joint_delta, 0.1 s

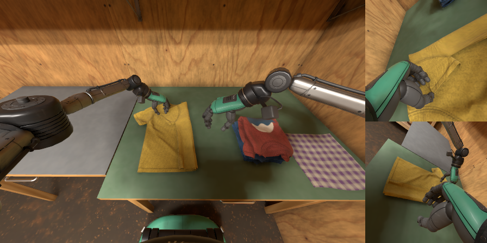R joints 84 65 -78 119 99 -58 -22, 428 -123 952, -1 1 -100, 31 95 0, 35, tips 15 21 124, 21 72 125, 4 72 125, -13 72 122, -28 74 109. L joints 85 24 -94 46 122 -53 -62, 646 117 821, 0 0 -100, -36 93 0, 26, tips 15 -27 124, 21 -67 125, 4 -67 126, -13 -68 121, -28 -70 109. Torso joints 243. Base. Head 0 40. Camera 139 0 1294, 68 0 -74, 0 -100 0

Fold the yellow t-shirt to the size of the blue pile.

R501500500500500499500500t500500500i500500500l500500500 L501515500501508492487501t500500500i500500499m500500500r500500500l500500500 B500500500
